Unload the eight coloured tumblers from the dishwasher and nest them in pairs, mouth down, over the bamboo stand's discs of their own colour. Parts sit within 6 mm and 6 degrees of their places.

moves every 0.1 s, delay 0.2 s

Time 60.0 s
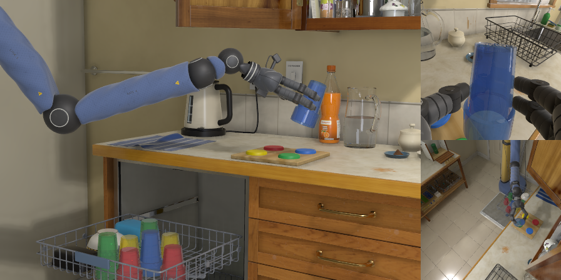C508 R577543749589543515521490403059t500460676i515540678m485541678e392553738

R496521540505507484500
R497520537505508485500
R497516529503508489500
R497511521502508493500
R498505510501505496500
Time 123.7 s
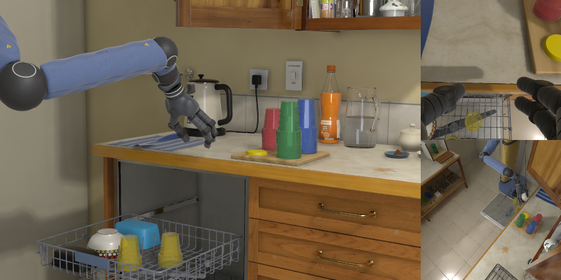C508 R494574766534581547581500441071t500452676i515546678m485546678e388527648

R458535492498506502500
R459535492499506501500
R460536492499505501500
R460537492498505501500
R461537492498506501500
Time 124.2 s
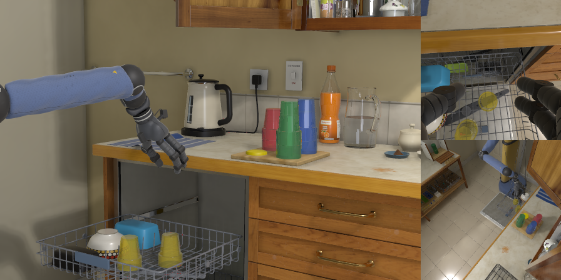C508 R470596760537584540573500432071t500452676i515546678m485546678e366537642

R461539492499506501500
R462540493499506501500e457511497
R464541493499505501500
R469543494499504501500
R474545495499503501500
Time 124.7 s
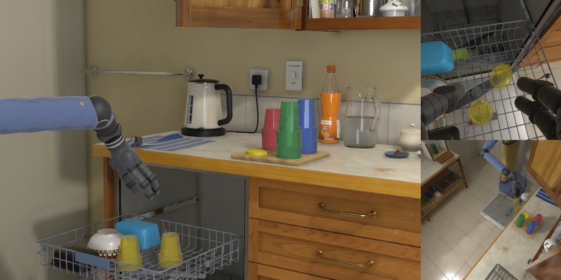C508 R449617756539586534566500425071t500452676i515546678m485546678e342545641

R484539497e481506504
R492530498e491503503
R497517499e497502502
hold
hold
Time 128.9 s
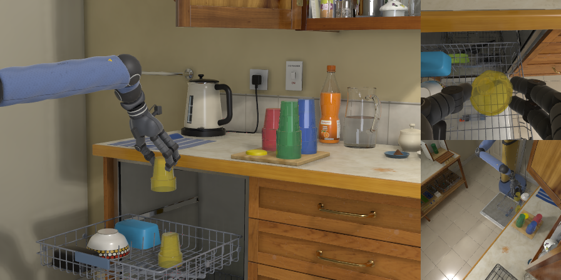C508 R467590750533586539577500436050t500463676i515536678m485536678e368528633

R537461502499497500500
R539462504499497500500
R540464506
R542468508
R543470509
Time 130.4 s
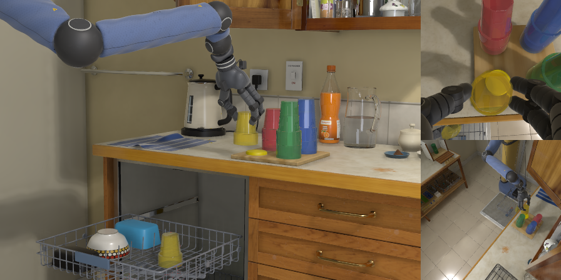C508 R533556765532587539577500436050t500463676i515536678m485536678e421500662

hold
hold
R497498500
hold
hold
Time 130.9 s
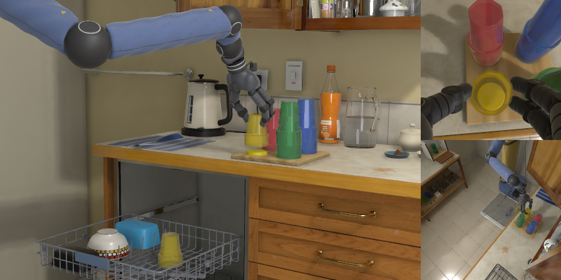C508 R539557769533586538576500435050t500463676i515536678m485536678e425501671

R499498500
R498498499
hold
hold
hold
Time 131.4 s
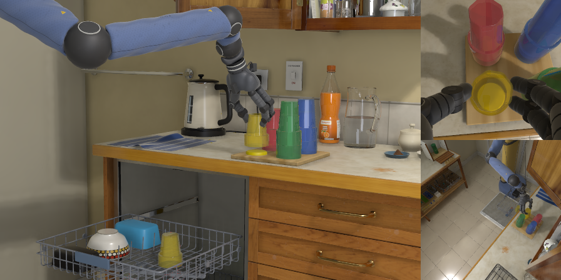C508 R539558769533586538576500435050t500463676i515536678m485536678e425501671

hold
R498505499499500500500
R498512499498500501500
R498513499
R498509500
R498507499
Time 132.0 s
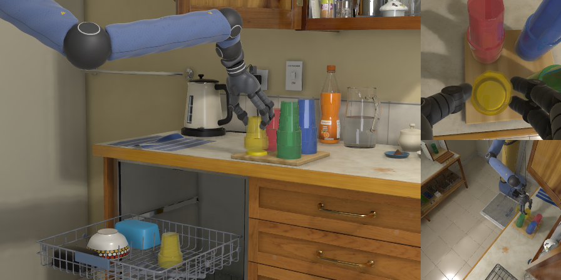C508 R539560768533587537576499435050t500463676i515536678m485536678e425502671

R498505499
hold
R498501500
hold
hold
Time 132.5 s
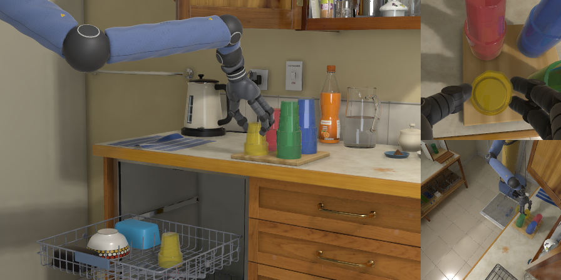C508 R539565768532587537576499435050t500463676i515536678m485536678e424503671

Rt500507499i500494499m500494499
R498500500t500502500i500498500m500498500
R498499500t500499500i500501500m500501500
Rt500498500i500502500m500502500
R498498500t500497500i500503500m500504500
R498497500t500496500i500504500m500504500
R498493500t500491500i500509500m500508500
R497488499
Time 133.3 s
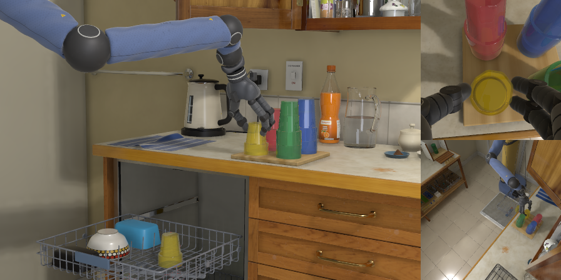C508 R539565768532587537576500435055t500461676i515538678m485539678e424503672

R492478495t500495500
R486471491i500502500
R475476490501498499500e493485472
R466487491502497499500e487487465
R462495492502496499500e481500469
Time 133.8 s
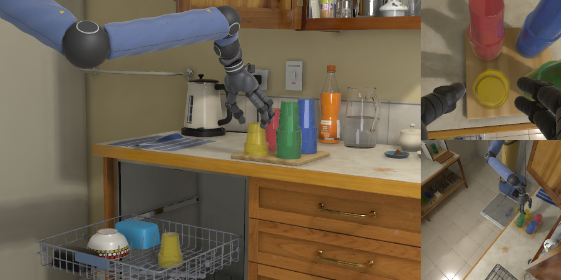C508 R537559767532587537576499435071t500452676i515546678m485546678e424500668

R463505494503496499500e475522482
R465513496503496499500e469541493
R465520496503498499500e463553500
R465525496503499498500e461548497
R465530497503500498500e460538491
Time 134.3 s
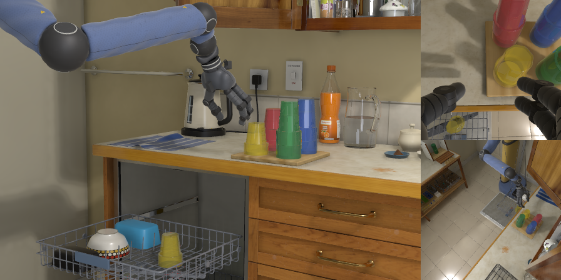C508 R519557762532585542580499440072t500452676i515546678m485546678e413505654

R465534498503501498500
R465539499503503497500
R467542501503504497500
R468543501503505498500
R470544501503506498500
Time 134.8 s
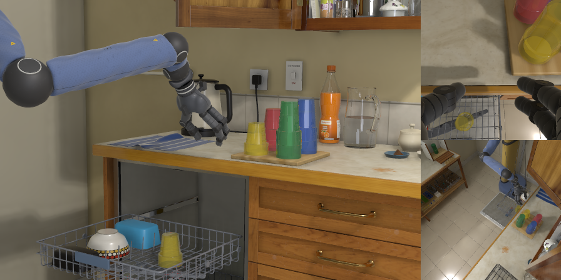C508 R501574761536581546579500439072t500452676i515546678m485546678e390526649

R470544501503506497500
R471544501503507497500
R472545502502507497500e452526504
R474546502502507497500e454523506
R475546502502507497500e456522508
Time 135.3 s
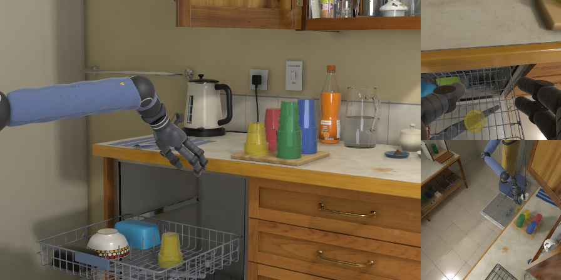C508 R486598761544577546572500431072t500452676i515546678m485546678e365543648

R476547502502506498500e459521510
R477547502502506498500e464518511
R481547501501504498500
R486544501500502498500
R492537501
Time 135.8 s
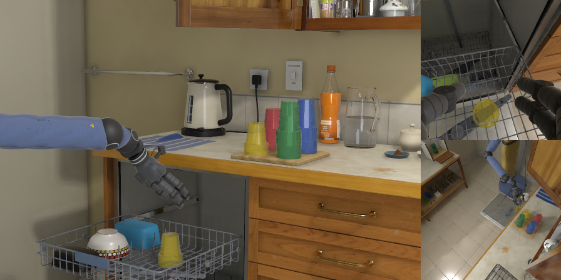C508 R474623762551574543563501423072t500452676i515546678m485546678e343554652

R497525500
R498512500
hold
hold
hold
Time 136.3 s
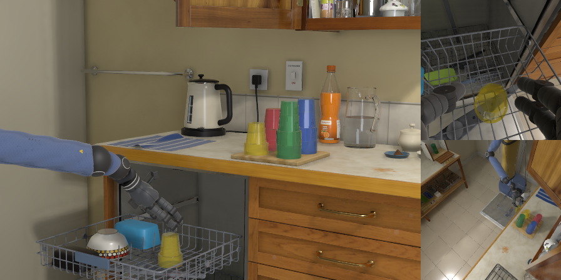C508 R470640762553573542562500422072t500452676i515546678m485546678e336558657

hold
hold
R500498500
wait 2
R500507500e504500501
R501517500e505502505
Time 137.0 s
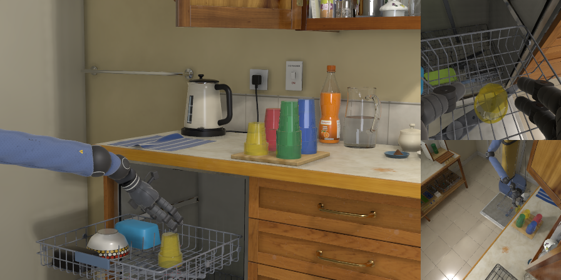C508 R470640762553573542562500422072t500452676i515546678m485546678e337558657

R501523500t500504500i500497500m500497500e503504508
R500525500t500503500e502505510
R499522499t500511500i500489500m500489500e502504509
R499516500t500512500i500488500m500488500
R499508499t500511500i500488500m500488500
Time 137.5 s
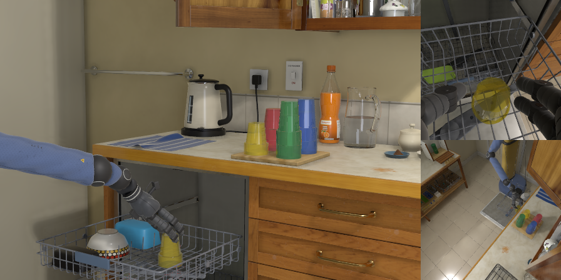C508 R471650762553574542562500422068t500455677i515545678m485545678e338560660

Rt500500499i500501500m500501500
Rt500503498i500500499m500499499
Rt500508497i500497498m500496498
Rm500494499
Rt500509499i500493499m500492499
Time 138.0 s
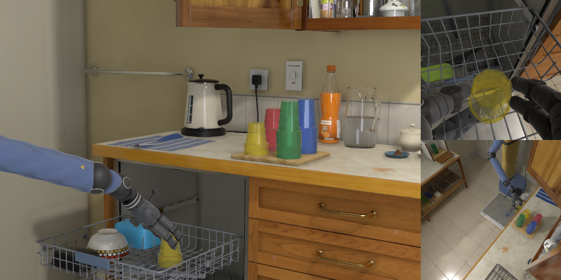C508 R471655762553573542562500422053t500462676i515537678m485538678e338560662

R499497500
R499485501
R499471501m500492499
R499456500e502491484
R500447500501499500500e505488481
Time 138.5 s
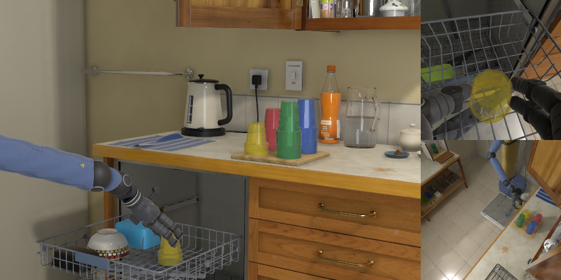C508 R471651762553573542562500422051t500463676i515536678m485537678e338560662

R502442498e508487481
R504443496500498500500e511486482
R508443495e517485482
R510444494500498500500e521483483
R513444492500497500500e525482483
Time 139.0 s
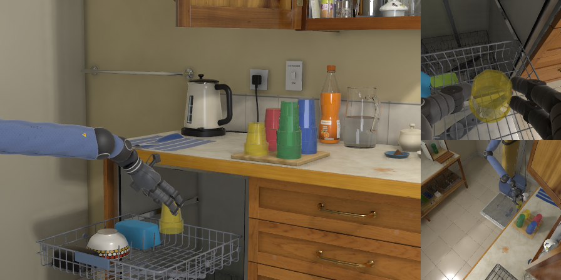C508 R472624761553573543563500423051t500463676i515536678m485537678e339554652

R514444491500497500500e528480484
R516445491500497500500
R518445492500496500500
R520446493500496501500
R521446494500497501500e539473489
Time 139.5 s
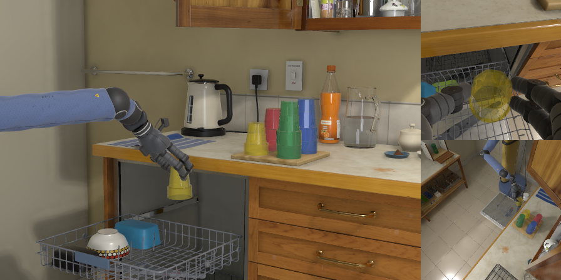C508 R480596756551573545567499426051t500463676i515536678m485537678e351545644

R523447495500497500500e540471490
R524447496500497500500
R526448499501496500500
R527449500
R529450503500498500500
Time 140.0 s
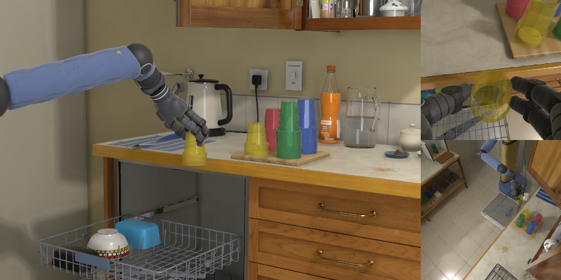C508 R492568753548573548571500429051t500463676i515536678m485537678e370532639

R530452505500497500500
R534455508e544467507
R536459510500498500500
R539464513
R540471515
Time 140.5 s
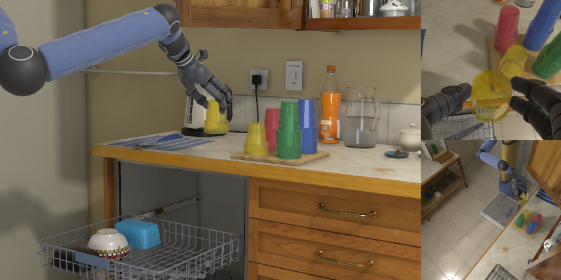C508 R507546756546573551574500433051t500463676i515536678m485537678e392516641

R540481516e535471517
R538489516e531473516
R535496514500500499500e525483519
R529501512e518500524
R520503510
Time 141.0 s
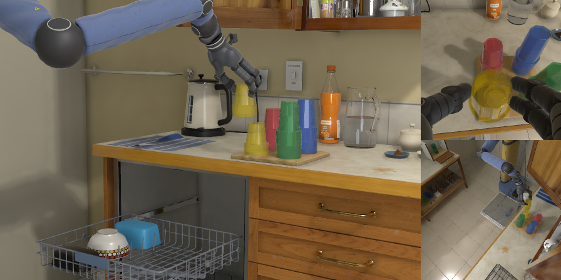C508 R531534765545574551575500434051t500463676i515536678m485537678e413500650

R508502506
hold
R497498499
hold
hold
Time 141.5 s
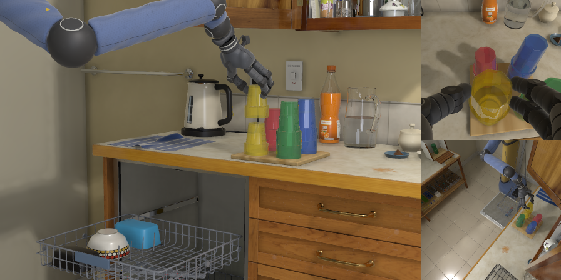C508 R539535768545573551575500434051t500463676i515536678m485537678e418500657

R499509500499500500500
R499521500498500501500
R498529500
R498531500
R497528499
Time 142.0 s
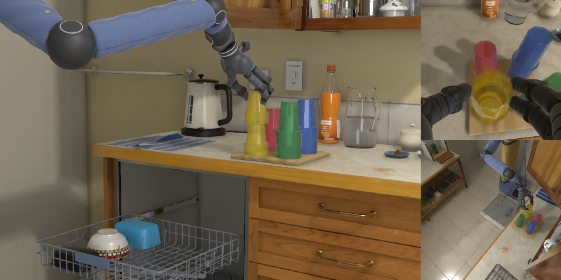C508 R539542768545574550575500434051t500463676i515536678m485537678e418501658

R498521499500500500500
R498514500
R498509500
R498505500
R498503500
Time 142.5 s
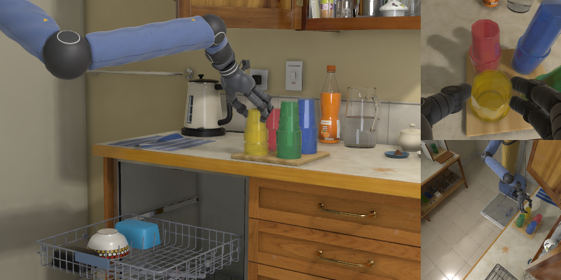C508 R539555768544575550575500434051t500463676i515536678m485537678e415507659

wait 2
Rt500504499i500497499m500496499
Rt500501500i500499500m500499500
R499498500t500498500i500502500m500502500
Rt500497500i500503500m500503500
R498497500t500496500i500504500m500504500
R498496500t500492500i500508500m500508500
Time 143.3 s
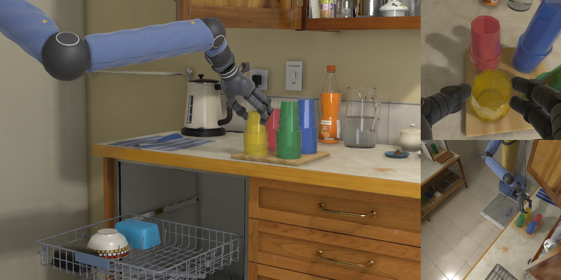C508 R539556768544575550575500434054t500462676i515537678m485538678e414508659

R498492499m500506500
R497488498t500495500i500506500
R492478492i500503500
R485469484499500501500e500482483
R477469472497499503500e499474475
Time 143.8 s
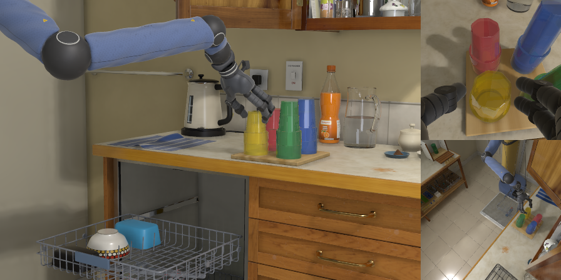C508 R538554768544575550575500434070t500453676i515545678m485546678e414507659

R471476462494498505500
R469487457493497507500
R471496456493496507500
R477502463494497506500
R482503472495498505500
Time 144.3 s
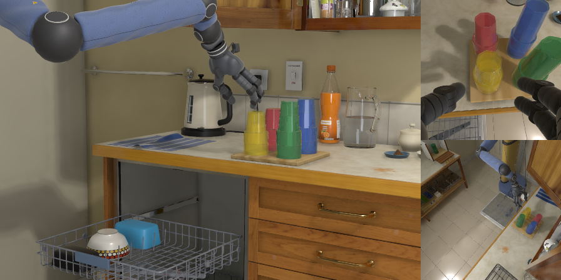C508 R527542751539580545576499435071t500452676i515546678m485546678e412495645

R489502485
R495500495
R498499500499500501500
hold
hold
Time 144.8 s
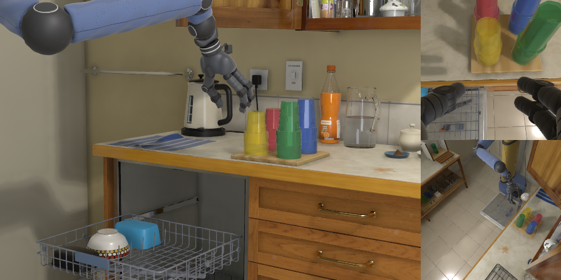C508 R520544739533585541578500438071t500452676i515546678m485546678e408492638

R498498499
hold
hold
hold
hold
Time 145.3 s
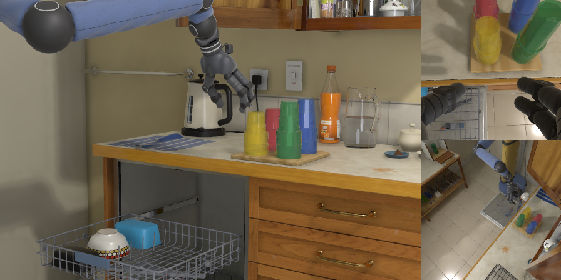C508 R520544739532586540578500437071t500452676i515546678m485546678e409491639

hold
hold
hold
hold
hold
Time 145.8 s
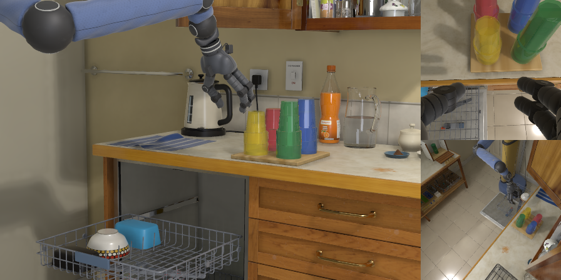C508 R520544739532586540578500438071t500452676i515546678m485546678e409491639

hold
hold
hold
hold
hold
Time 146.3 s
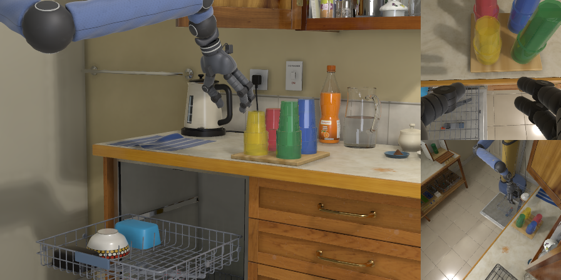C508 R520544739532586540578500438071t500452676i515546678m485546678e409491639

done
